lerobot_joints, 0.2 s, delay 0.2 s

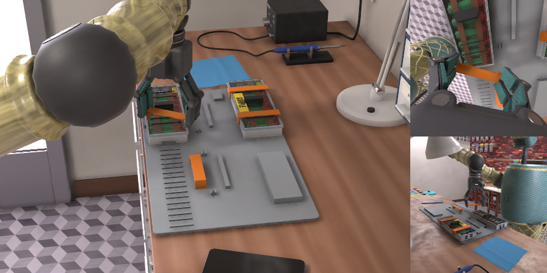R joints 119 16 76 104 -62 -80 16, 606 135 77, -4 0 -100, 91 -41 -3, 85. Torso joints 494. Camera 619 -1033 713, 4 86 -51, 100 -6 -2
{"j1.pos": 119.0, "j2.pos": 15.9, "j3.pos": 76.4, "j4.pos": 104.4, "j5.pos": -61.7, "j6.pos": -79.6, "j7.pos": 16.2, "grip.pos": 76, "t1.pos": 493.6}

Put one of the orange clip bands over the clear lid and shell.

{"j1.pos": 115.0, "j2.pos": 12.1, "j3.pos": 80.2, "j4.pos": 100.9, "j5.pos": -63.4, "j6.pos": -82.4, "j7.pos": -7.4, "grip.pos": 68, "t1.pos": 493.4}
